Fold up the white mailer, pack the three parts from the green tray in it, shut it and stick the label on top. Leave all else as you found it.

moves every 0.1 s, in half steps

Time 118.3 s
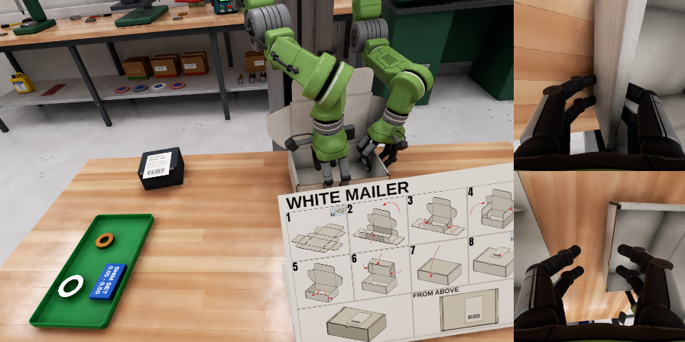C539 R530613382510599513489488599053t519466646i518535646m482534646r482466646e500545447 L567641421475597498403475493007t519512644i518489644m482488644r482511643e578573499

R591500523491506512500 Li499505499m499505499r499492497
R600502529487502509500 Li499505499m499505499r499492497
R599504531484500504500 Li499505498m499505498r499492497
R596510530484500498500 Li499505498m499505498r499492496
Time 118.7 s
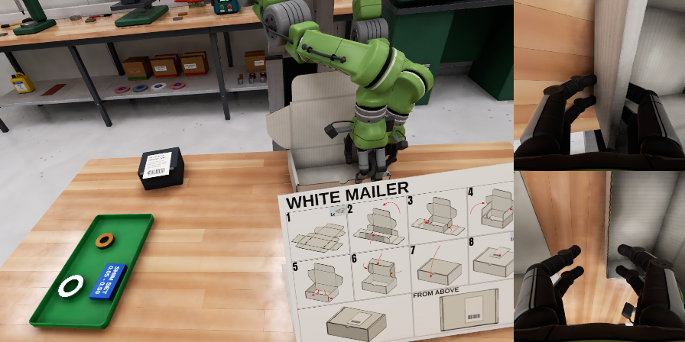C539 R547614386503600506493494600053t519466646i518535646m482534646r482466646e511545452 L567641422475597498404475493007t519512644i518489644m482489644r482512644e578573499

R586518528484502492500 Li499505498m499505498r499492496
R563528522486502490500 Li499505498m499504498r499492496
R537534516490500491500 Li499504498m499504498r499492496
R516522508 Li499504498m499504498r499492496
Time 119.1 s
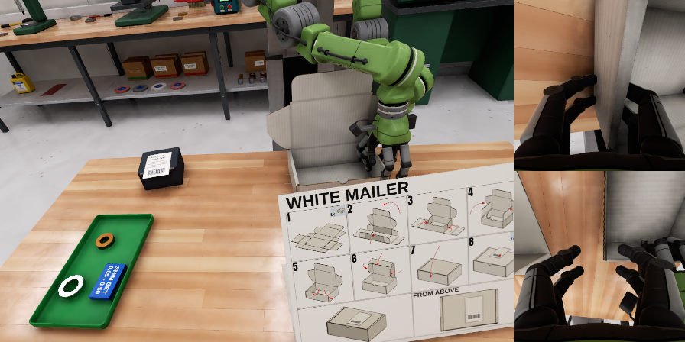C539 R564619391507600496494505600053t519466646i518535646m482534646r482466646e516549458 L567641422475597498404475493007t519512644i518490644m482489644r482512643e578573499

Li499505499m499504499r499492497
R498500501 Li499505499m499505499r499492497
Li499505499m499505499r499492497
R496500501 Lt500494498i499508497m499508498r499490496
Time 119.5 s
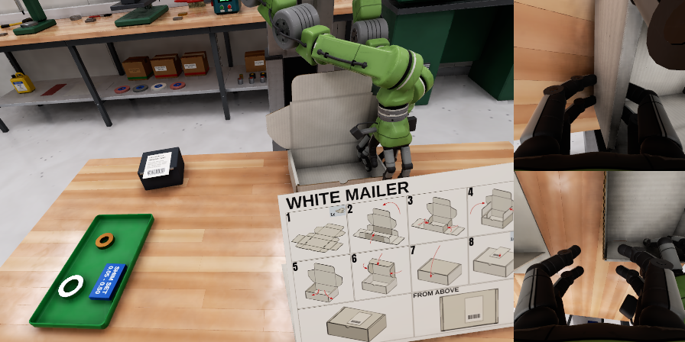C539 R566621391509599494493506600053t519466646i518535646m482534646r482466646e516549458 L567641422475597498404475493007t519512644i518489644m482489644r482511644e578573499

R491506496500502500500 Lt500491496i499512494m499512495r499485493
R485514492502504499500 Li499512494m499512495r499485493
R487518495 L498502501i499512495m499512495r499485493
R487520501 L498504501i499511495m499511495r499485493
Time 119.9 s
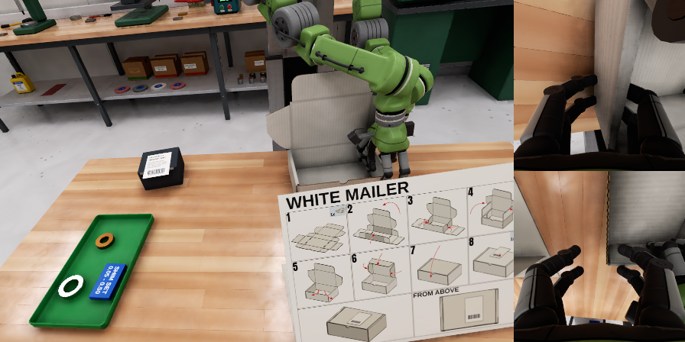C539 R564623390510599495495505600053t519466646i518535646m482536645r482466646e516548456 L567641422475597498403475493005t519511643i518490643m482490644r482511643e578573499

R486528505i500500501 Li499511495m499511495r499485493
R483536502m500499502 L498506501i499511495m499511495r499485493
R483534502499500504500m500499503 Li499511495m499511495r499485493
L498506501
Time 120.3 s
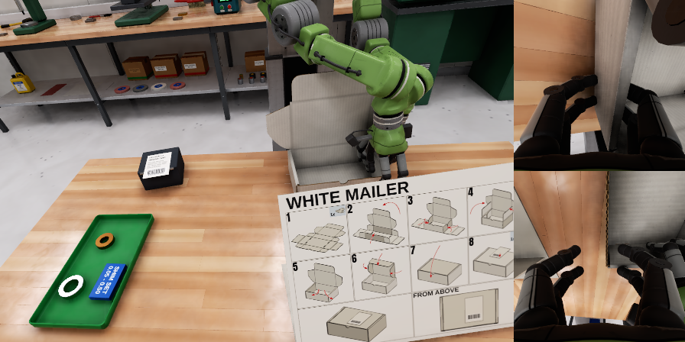C539 R564624390511599497496504600053t519466646i518535647m482536644r482466646e516547455 L567642422475597498403475493005t519512644i518491643m482491643r482511644e578573499

Rm500498504 Li499510496m499509496r499485492
Rm500497505
Lt500492496i499508498m499507498r499486493
Rm500497505 Lt500494497i499505499m499505499r499488494
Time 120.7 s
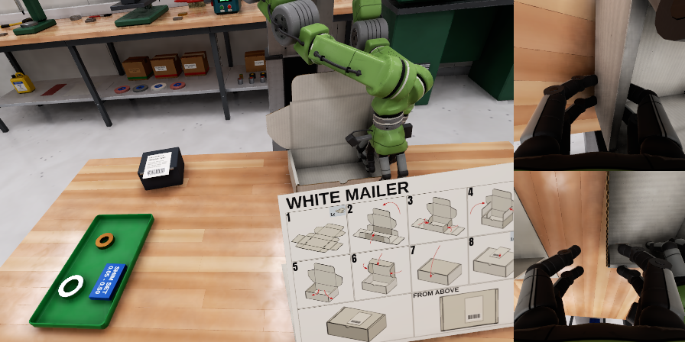C539 R564624390512599497496503600053t519466646i518535647m482536646r482466646e516546455 L567642422475597498403475493005t519512644i518491643m482490643r482511644e578573499

Rm500497504 Lt500495498i499504500m499503500r499490496
L498504501t500496498i499503500m499502500r499492496
Li499502499m499502500r499493496
Rm500496503 Lt500497498i499502499m499501500r499493496
Li499501500m499501501r499493497
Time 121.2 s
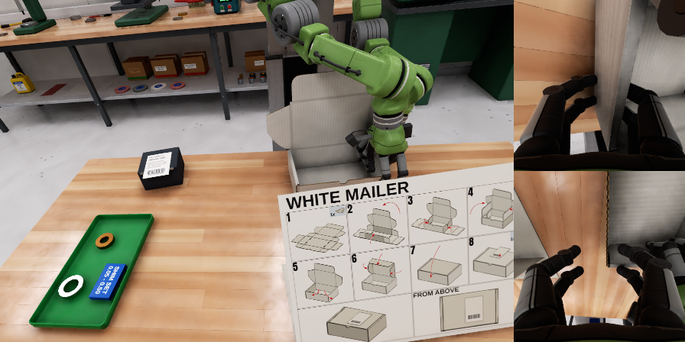C539 R564624390512599497496503600053t519466646i518535647m482536646r482466646e516546454 L567642422475597498403475493006t519512644i518490643m482490643r482512644e578573499

Li499501501m499500501r499494497
Lt499498499i499499501m499499501r499495498
Lt499500500i499498502m499499501r499497499
Rm500495503 Lt500501501i499497502m499498501r499499500
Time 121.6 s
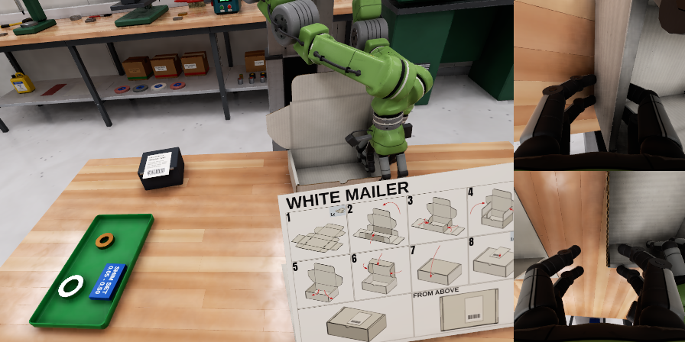C539 R564624389512599497496503600053t519466646i518535647m482536647r482466646e516546454 L567642422475597498404475493009t519513644i518488645m482487645r482512644e578573499

Lt500502501i499497501m499498501r499501500
Lt500500501i500503499m500503499r500499500
R488532505 Li500503499m500503499r500499501
Lr500499501
Rm500495502
Lm500502500
hold
L497500495
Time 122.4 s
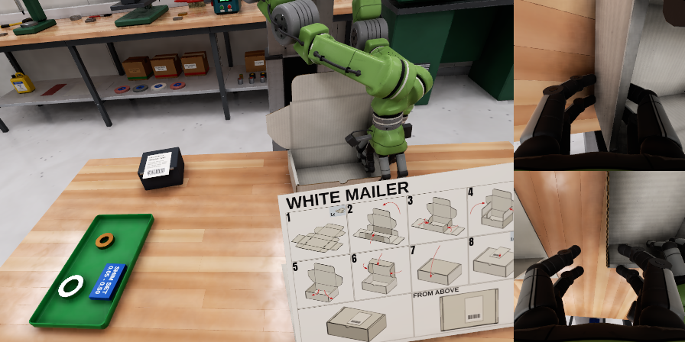C539 R564624390512599497496503600053t519466646i518535647m482535647r482466646e516546454 L567642422475597498404475493009t519513645i518488645m482488645r482512645e578573499

hold
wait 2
Lt500503501i500498501m500498500r500502501
Rm500495501 Lt500509501i500491501m500491500r500509501
Lt500514501i500485501m500486501r500515501
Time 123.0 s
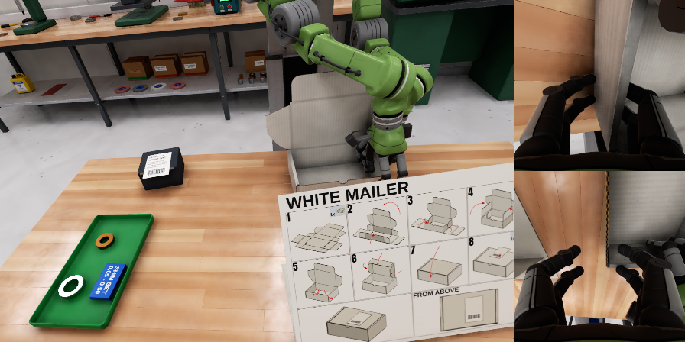C539 R564624390512599497496503600053t519466646i518535647m482535647r482466646e516546454 L567642422475597498404474493014t519516646i518486646m482485646r482514646e578573499

Lt500512501m500487501r500514501
hold
hold
hold
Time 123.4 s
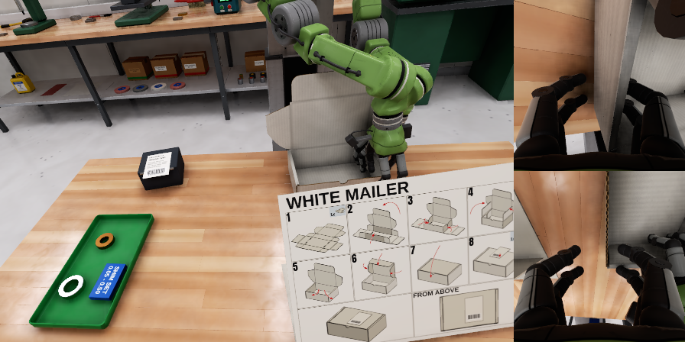C539 R564624390512599497496503600053t519466646i518535647m482535646r482466646e516546454 L567642422475597498404474493039t519528647i518473646m482473646r482528647e578573499

hold
hold
R477496502500500508500
R463464501503498511500 L499496496
R449444499508498510500m500500501 L498460485499502496500
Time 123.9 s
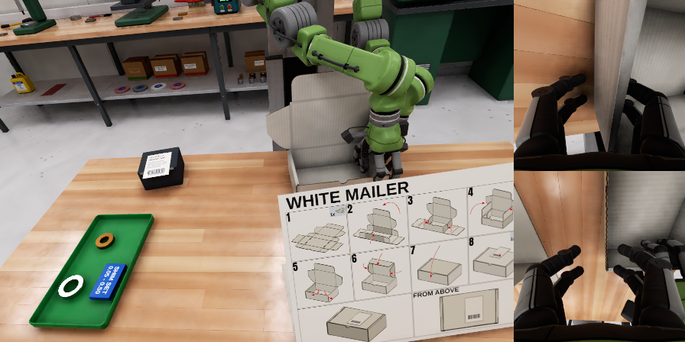C539 R559620389507600500495500600053t519466646i518535647m482530648r482466646e514548455 L567642420475597499403475493039t519528647i518473646m482473646r482528647e578573498

R428450507514498512500m500503499 L495422478500504492500
R413468519514500512500m500504499 L496404476
R404484530510500511500 L500406477501498496500t500503500i500497500m500497500r500503500
R402496539502500507500 L509420480501492496500t500507500i500493500m500493500r500507500
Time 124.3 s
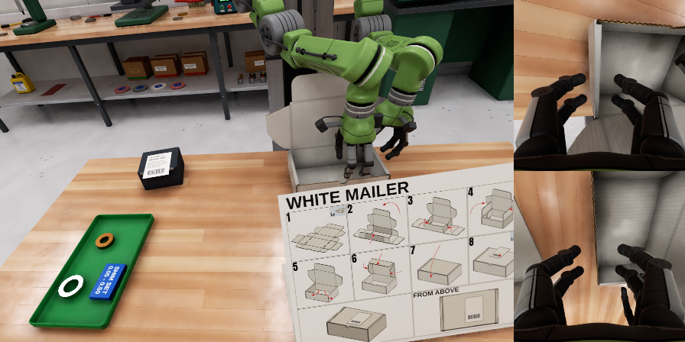C539 R540614393500600508495492600053t519466646i518535647m482534647r482466646e507551457 L567622415479598498402479493042t519529647i518472646m482472646r482529647e578569494

R402502546495500503500 L520438484503486497500t500506500r500506500e502486474
R401506549493500502500e441560570 L533460490503478495500e505492479
R405508548492500500500e446554569 L541474492503472495500e506494485
R419522544494500500500e456544561 L546484497504468493500e507494489
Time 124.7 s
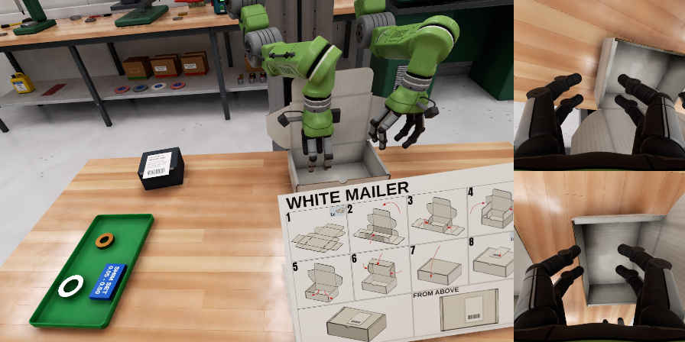C539 R520616403501600502495498600053t519466646i518535647m482534647r482466646e495564471 L575614412483598497405482476052t519534647i518466646m482466646r482534647e579567490

R438534534496498501500e467532549 L549484496504466493500e507494489
R464526520498498501500e483518527 L550488496504466493500e509496488
Re494506509 L550488496504466493500e509496488
R500500502 L550488496504466493500e509494488
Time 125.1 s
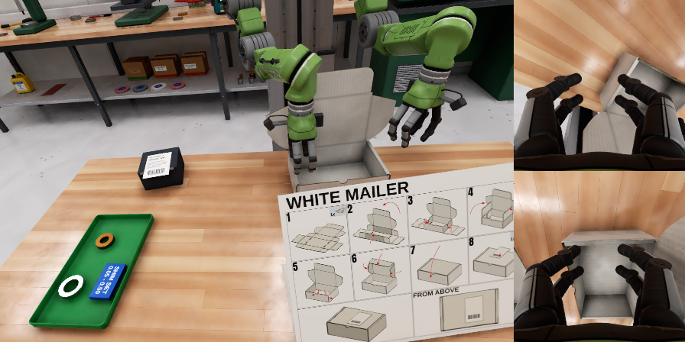C539 R514620406500600500495500600053t519466646i518535647m482534647r482466646e490569478 L586611411488599496413488452052t519534647i518466646m482466646r482534647e581565488

L550488496504466493500e509494488
L550488498504466493500e510494486
L548486498504466493500e511494482
L548486498504466491500
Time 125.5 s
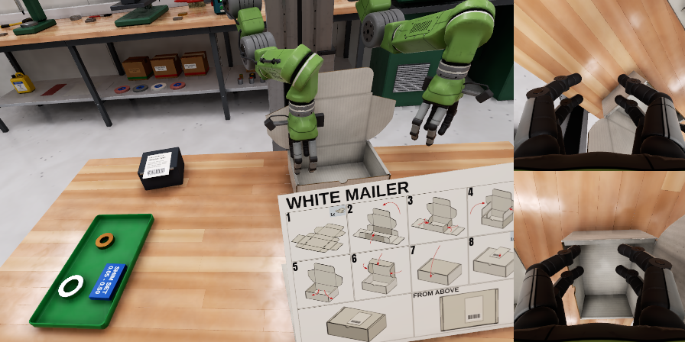C539 R514620406500600500495500600053t519466646i518535647m482534647r482466646e490569478 L597609410494600497428494431052t519534647i518466646m482466646r482534647e583564486

L549486496504466491500
L549486496504466493500
L546488497504468493500
L529492499503480495500
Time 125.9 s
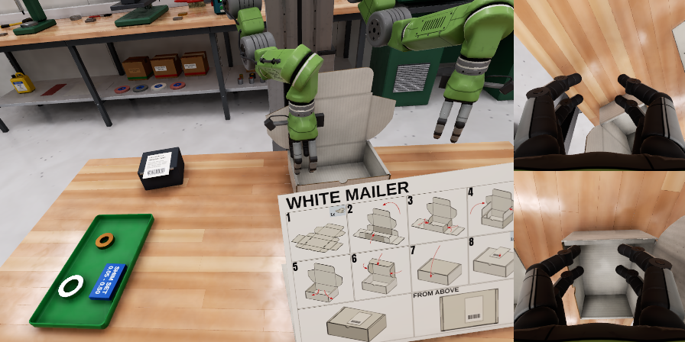C539 R514620406500600501495499600053t519466646i518535647m482534647r482466646e490569478 L608606409500600500446499416052t519534647i518466646m482466646r482534647e586562482

hold
hold
hold
hold
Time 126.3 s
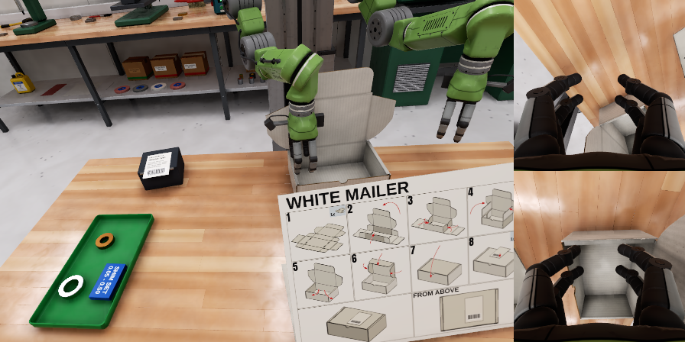C539 R514620406500600500495500600053t519466646i518535647m482534647r482466646e490569478 L608606409500600500447500415052t519534647i518466646m482466646r482534647e586562481

hold
R495500503 L499498504
L499496506
hold
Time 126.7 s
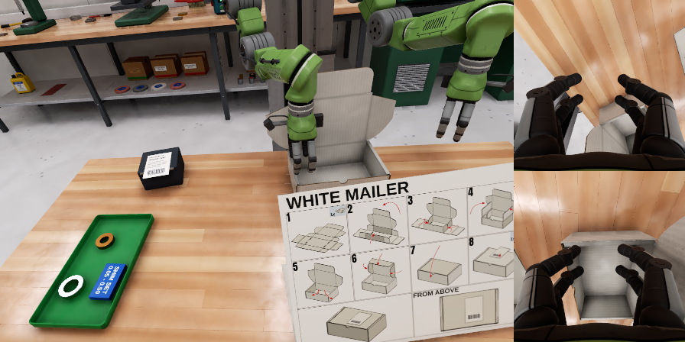C539 R514620406500600501495499600053t519466646i518535647m482534647r482466646e490569479 L608606410500600500447500415052t519534647i518466646m482466646r482534647e586562481

hold
hold
R497504503500500485500
R495512503500500475500
R495520505500500482500
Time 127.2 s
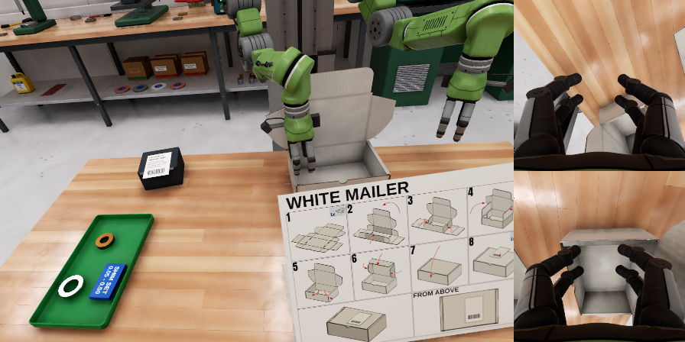C539 R514621406506600500495500600053t519466646i518535647m482534647r482466646e488570480 L608606410500600500447500415052t519534647i518466646m482466646r482534647e586562481

R499522504500500492500
R501524502
R501530504i500499500
R501530504i500498501
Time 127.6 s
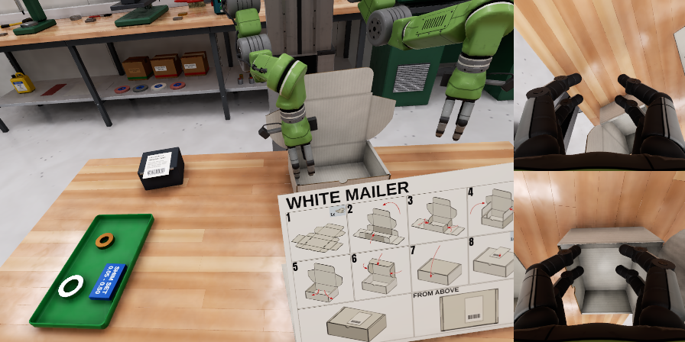C539 R514623406512599500495501600054t519466646i518537645m482534647r482466646e487570479 L608606410500600500447500415052t519534647i518466646m482466646r482534647e586562481

Ri500497502
Ri500496502 L499502496
Rt500499501i500496503
R500524506i500495503 L499500498500498500500
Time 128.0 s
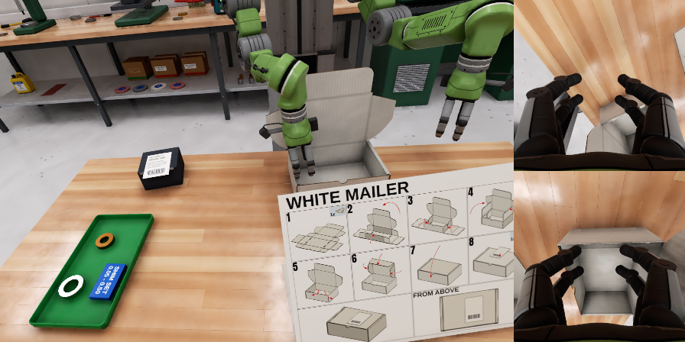C539 R514624406511599500495500600055t519467646i518538645m482534647r482466646e488570479 L608606410500600500447500415052t519534647i518466646m482466646r482534647e586562481

R498500508t500498502i500494503 L501500502500486500500
R496474507499494496500t500501501i500496502m500497500r500503500 L503498505500474500500
R493470502493472494500t500509500i500495500m500494500r500508500 L504496507500468500500
R491480504491446496500t500506499i500493499r500510500 L503494511500466500500
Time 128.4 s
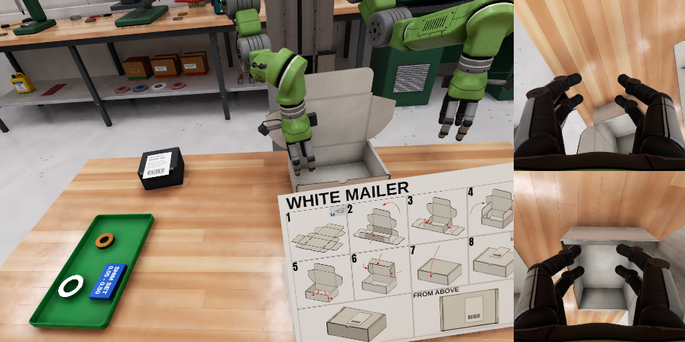C539 R514620406512599500486502599049t519468647i518533647m482532647r482468646e487570480 L609606410500600500461500408052t519534647i518466646m482466646r482534647e586563482

R490492506489432495500t500506499m500494499r500505500 L502496515500466500500
R491496504489430495500t500505500i500495500m500494500r500504500 L503496513498468500500
R489498501489432495500t500505499i500494498m500493498r500506498 L504496509500468500500
R491498502489430495500t500516495i500478492m500477492r500523492 L504498509500466500500
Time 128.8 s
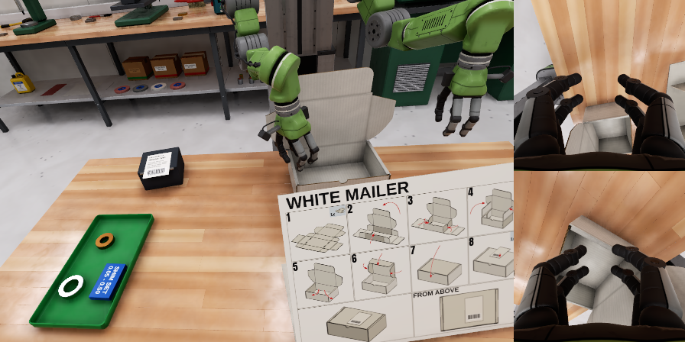C539 R512619406516599499440510579034t519475646i518526646m482525646r482476646e486570481 L609605413500600500485500401052t519534647i518466646m482466646r482534647e586564483

R491498502488430497500t500503499i500496499m500496499r500504499 L504498507500466500500
R491498502486430497500t500510497i500486496m500486496r500513496 L504498509500470500500
R491496502487432495500t500492503i500510504m500511504r500488504 L500498506500480500500
R491496504489432495500
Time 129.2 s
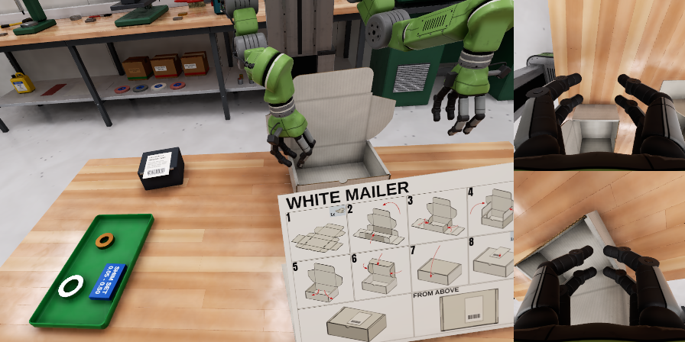C539 R510619406519598499409518538013t519484644i518513643m482513643r482488643e484569482 L610605414500600499506500400052t519534647i518466646m482466646r482534647e586565484

R491498502488430497500
R489498501488434497500 L500498502
R494498500492458498500r500498501
hold
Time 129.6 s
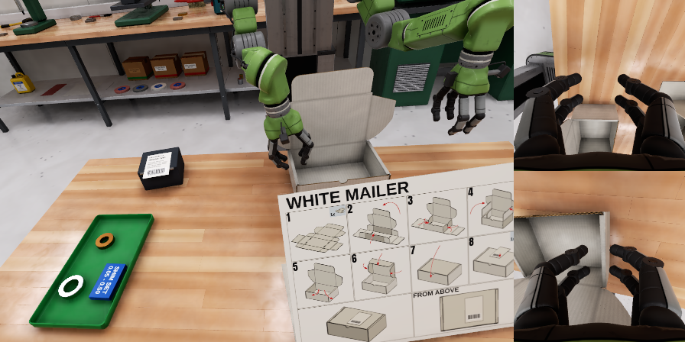C539 R509618407521598501402521495031t519476646i518523646m482524646r482476646e484568482 L610605414500600500506500400052t519534647i518466646m482466646r482534647e586564484

R500498502500498500500
hold
hold
R498540501r500501500
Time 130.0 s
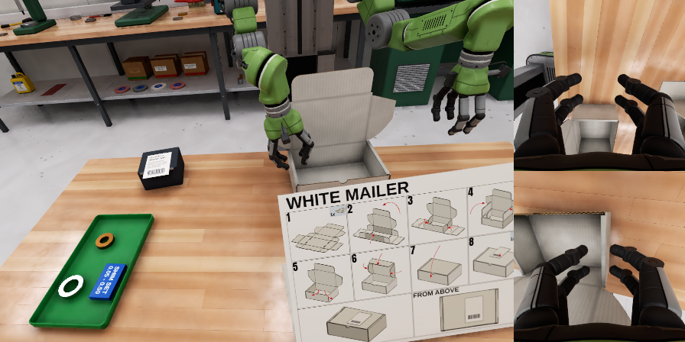C539 R509619406521598501402521494031t519476647i518523646m482524646r482476647e484568481 L610605414500600500506500400052t519534647i518466646m482466646r482534647e586564484

R498576501t500505499i500493499m500493499r500508498
R498560501t500502500i500499500m500498500r500503500
R496522501t500504500i500496500m500496500r500505500
Rt500504501i500497501m500497501r500503501
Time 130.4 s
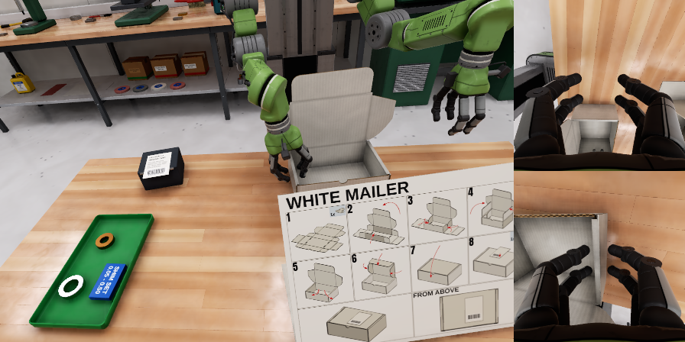C539 R508629406521598502402521494024t519480646i518520646m482520646r482481646e484570482 L610605414500600500506500400052t519534647i518466646m482466646r482534647e586564484

Rr500504500
Rt500505500i500496500m500496500r500505500
Rt500506500i500495500m500495500r500505500
Rt500506500i500495500m500495500r500505500
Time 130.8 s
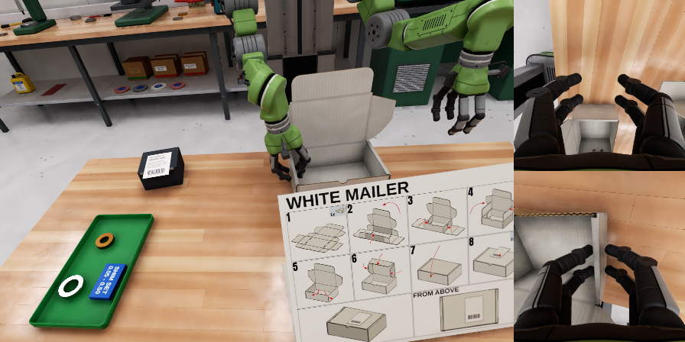C539 R508629406521598501402521494013t519486647i518515647m482515647r482486647e483570482 L610605414500600499506499400052t519534647i518466646m482466646r482534647e586564484

Rt500505500i500495500m500495500r500505500
Rt500506500i500495500m500495500r500505500
Rt500501500i500498500m500494500r500505500
R500502502t500508496i500489495m500489495r500511495
R499506504t500518489i500473485m500474485r500526485
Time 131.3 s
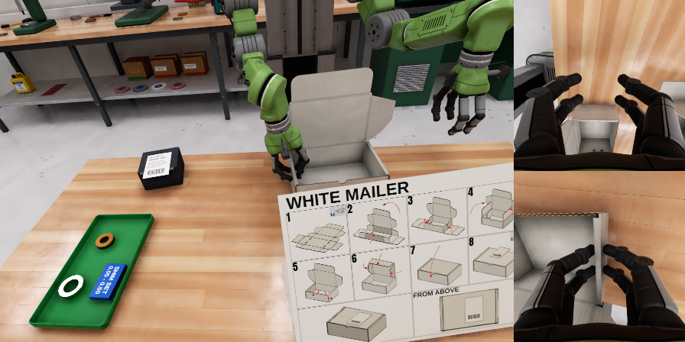C539 R508629406521598501402521494007t519489647i518512647m482512647r482489647e483570482 L610605414500600500506500400052t519534647i518466646m482466646r482534647e586564484

R499506504t500528483i500462475m500463474r500537474
Rt500527483i500462475m500463474r500538473
Ri500463476m500464476r500537474
hold
R497502503500502500500
R488502516500514500500
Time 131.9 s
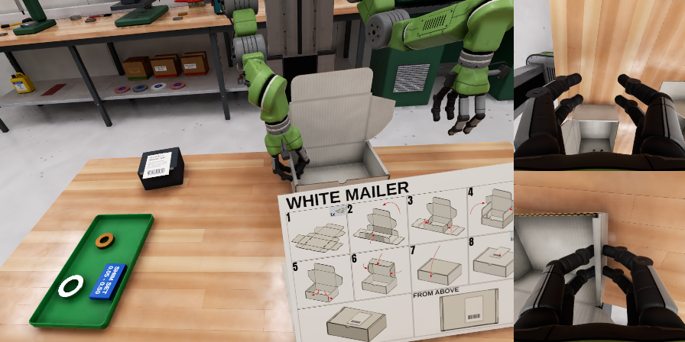C539 R508630406520598501402520495003t519491646i518510645m482510645r482491646e483570482 L610605414500600500506500400052t519534647i518466646m482466646r482534647e586564484

R477502527500528498500
R472502536500536498500
R471502540500542500500
R473502543500546500500
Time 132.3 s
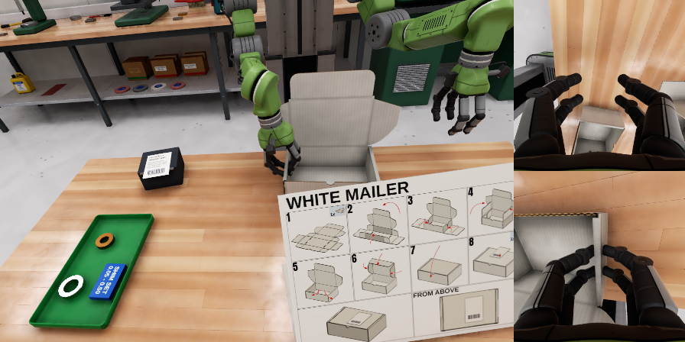C539 R504630411521598497403521514003t519491646i518510645m482510645r482491646e481573492 L610605414500600500506500400052t519534647i518466646m482466646r482534647e586564484

R477502544500548500500
R481502545500550498500
R484502546500554498500
R490502547502556500500
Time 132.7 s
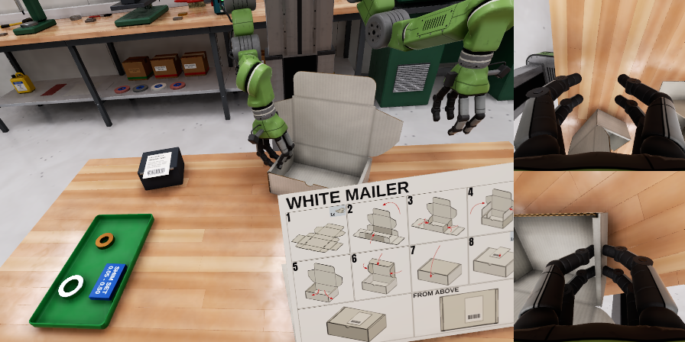C539 R499630421518598489417521551003t519491646i518510645m482510645r482491646e480576505 L610605414500600500506500400052t519534647i518466646m482466646r482534647e586564484

R495502546502558500500
R500502541500562500500
R505502538500562500500
R512502534500564498500
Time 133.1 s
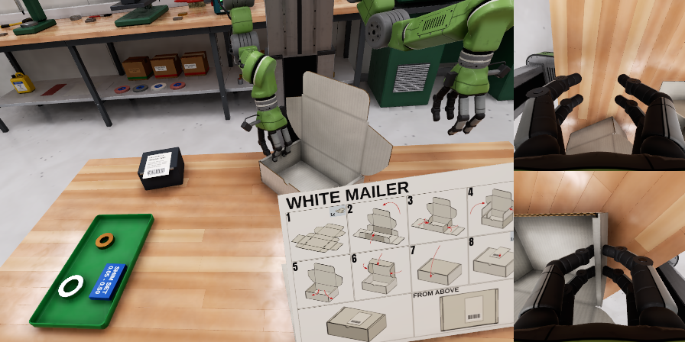C539 R498630428512598483442521579003t519491646i518510645m482510645r482491646e478576516 L610605414500600500506500400052t519534647i518466646m482466646r482534647e586564484

R516502527500564498500
R520502519500564500500
R521502514500566500500
R524502504500566500500
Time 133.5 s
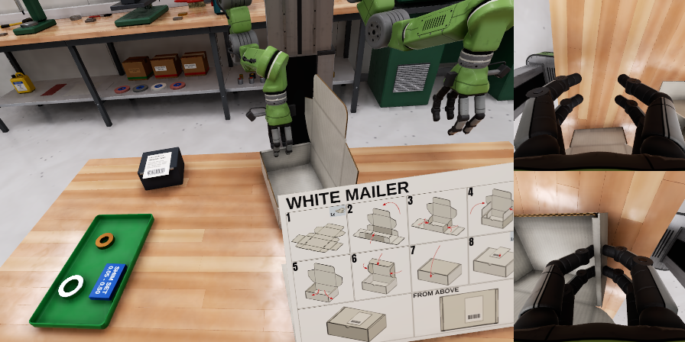C539 R502630433502598479489521597003t519491646i518510645m482510645r482491646e477576519 L610605414500600500506500400052t519534647i518466646m482466646r482534647e586564484

R526502496500566500500
R526502488498564500500
R525502482498564500500
R523502475500562500500
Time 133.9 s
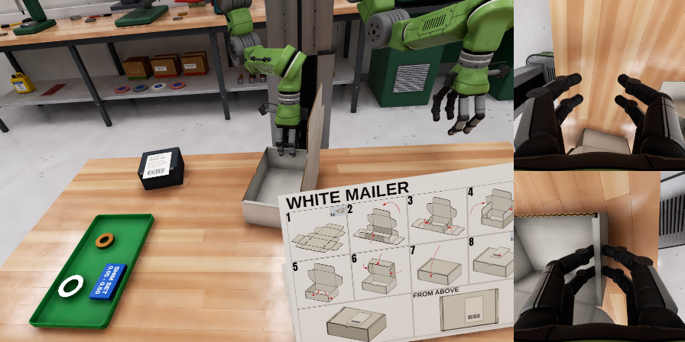C539 R507630431492598480534521592003t519491646i518510645m482510645r482491646e479577512 L610605414500600500506500400052t519534647i518466646m482466646r482534647e586564484

R520502470500560500500
R517502465498558500500
R514502460498556500500
R509502457500552500500i500464477
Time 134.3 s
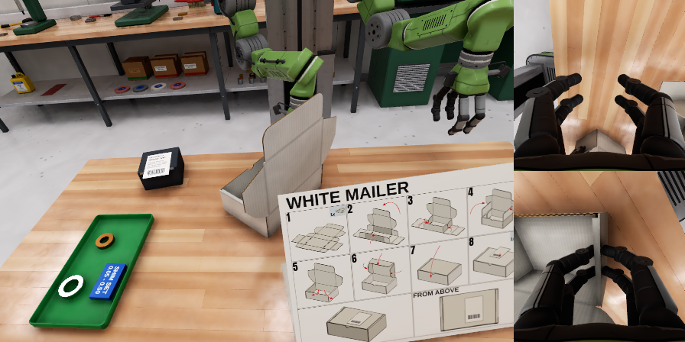C539 R511630423485598485569521569003t519491646i518510645m482510645r482491646e485576501 L610605414500600499506499400052t519534647i518466646m482466646r482534647e586564484

R503502455500550500500
R501502457498546500500
R498502458498542500500
R494502459500540502500
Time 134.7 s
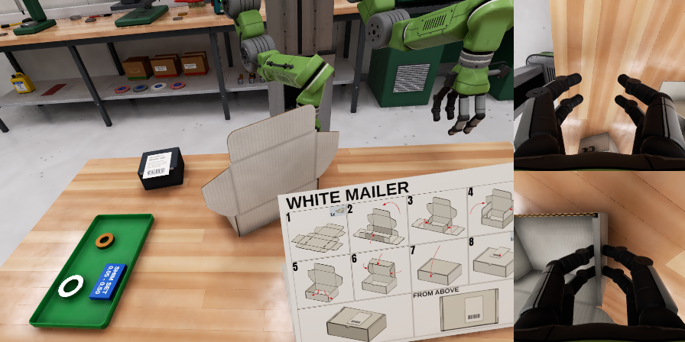C539 R512630415482598490586520546003t519491646i518510645m482510645r482491646e490574489 L610605414500600499506499400052t519534647i518466646m482466646r482534647e586564484

R491502463500536502500
R494502476498522500500
hold
hold
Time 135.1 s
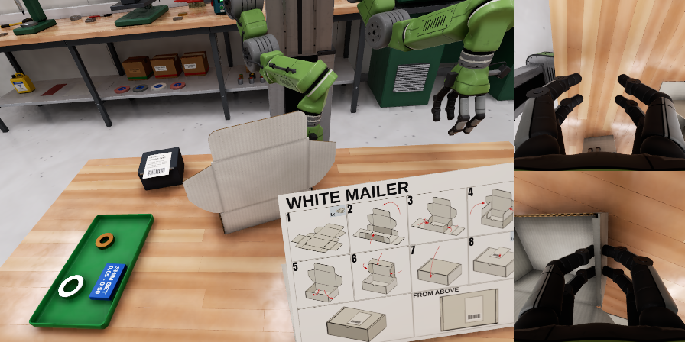C539 R511630409480598495594520527003t519491646i518510645m482510645r482491646e492572483 L610605414500600500506500400052t519534647i518466646m482466646r482534647e586564484

hold
R498502501500500502500t500514493i500480490m500480490r500521489
Rt501500500i500499500m500499500r500501500
Rt500499500i500501500m500501500r500499500
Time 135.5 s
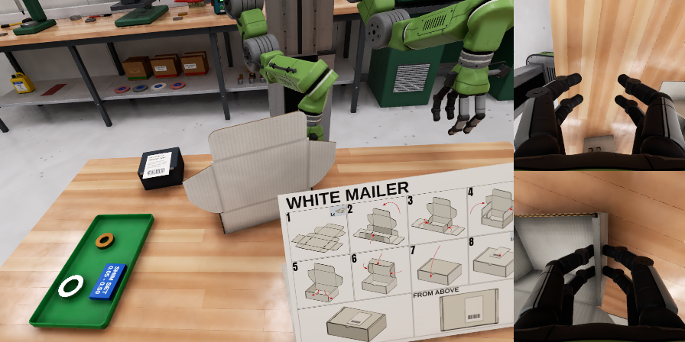C539 R511630409480598494594521527006t519489646i518511646m482511646r482489646e492572483 L610605414500600499506499400052t519534647i518466646m482466646r482534647e586564484

Rt500499500i500501500m500501500r500499500
Rt500499500i500502500m500501500r500499500
Rt500498500i500502500m500502500r500498500
Rt500491500i500509500m500509500r500490500
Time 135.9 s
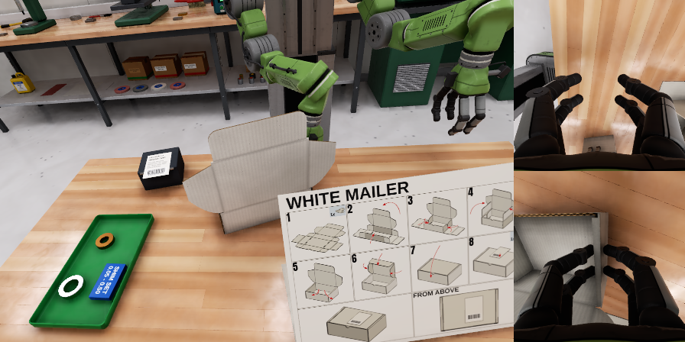C539 R511630409480598494594521527010t519487646i518514646m482514646r482487646e492572483 L610605414500600500506500400052t519534647i518466646m482466646r482534647e586564484

Rt500485500i500516500m500517500r500485500
Ri500513501m500514501r500486500
Rm500508501
hold
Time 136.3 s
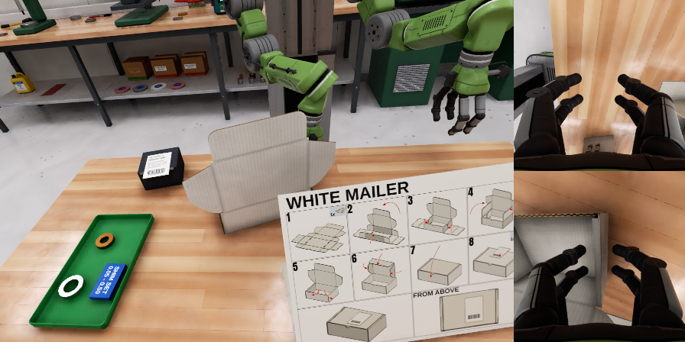C539 R511630409480598494594521527038t519473646i518527647m482528647r482473646e492572483 L610605414500600499506500400052t519534647i518466646m482466646r482534647e586564484

hold
R498498501
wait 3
R494478507501500496500t500494500i500506500m500506500r500495500
R486440513502498492500t500489500i500511500m500511500r500490500
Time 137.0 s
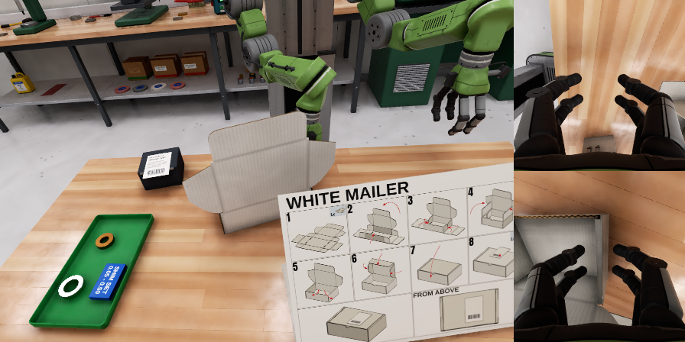C539 R510627410481598495594519527044t519470646i518530647m482530647r482470646e492572483 L610605414500600500506500400052t519534647i518466646m482466646r482534647e586564484

R474422520502494490500r500490500
R461432523504488491500
R447452524506480493500
R433470522505474497500
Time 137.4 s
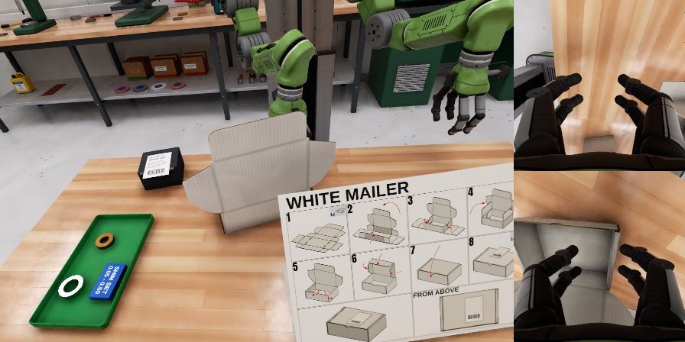C539 R502614414488599495592513538060t519462646i518538647m482538647r482462646e487571488 L610605414500600500506500400052t519534647i518466646m482466646r482534647e586564484

R422482522504468499500 L491498504500502500500
R418488521504466499500 L479498509500504500500
R418490521505464497500 L469498515500506498500
R418492523504464499500 L467498516500506498500
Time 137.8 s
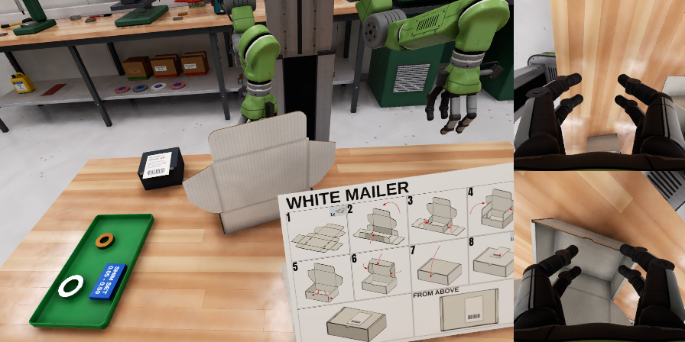C539 R485611418492600496579509561060t519462646i518538647m482538647r482462646e482571494 L606605416501600500503500400052t519534647i518466646m482466646r482534647e585565486

R417492520502464499500 L467498516500506500500
R418490514502464499500 L467498515
R417490510504464499500 L467500515500504500500
R418490508504464499500 L469500515502506500500
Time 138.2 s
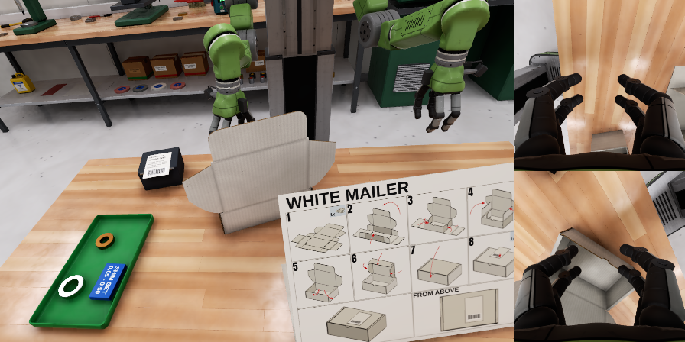C539 R467610421495600496560506579060t519462646i518538647m482538647r482462646e478569497 L599605419501600500499500400052t519534647i518466646m482466646r482534647e582566490

R414490505502464499500 L477500511502506500500
R414490507502464499500 L488498507
R413490509502464499500
R414490514502464499500
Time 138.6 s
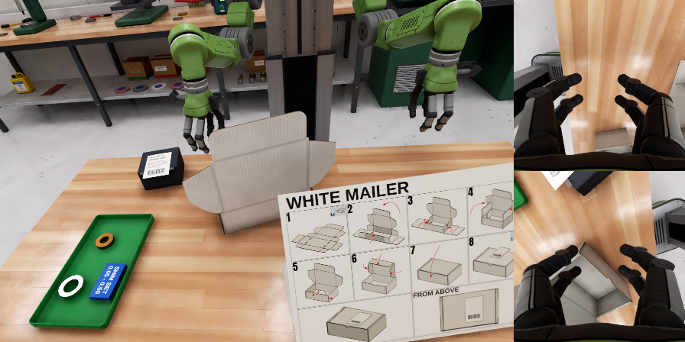C539 R451608422497600497540504591060t519462646i518538647m482538647r482462646e474567495 L597605420501600500497500400052t519534647i518466646m482466646r482534647e581565491

R418490523504464499500
R424490532504464501500e480490497
R428490540502464500500e483494504 Le500496502
R431488547502464499500
